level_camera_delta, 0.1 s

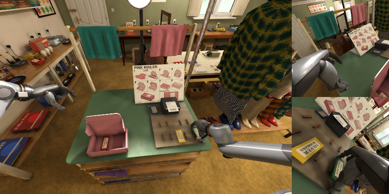R 325 627 348, 13 99 4, -12 -2 99, 65, tips 16 -9 123, 29 101 125, 6 44 75, -13 40 67. L -386 380 377, 36 93 7, -17 14 -98, 40, tips 17 -7 124, 27 -85 125, 6 -44 75, -13 -40 67. Base. Head -6 43. Camera 1453, 0 68 73, 100 0 0

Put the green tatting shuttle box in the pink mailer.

R500501500500500500498t500503501i500497500m500500500r500500501 L500500500500500500499t501500500i500499500m500500500r500500500 B500500500 E501500
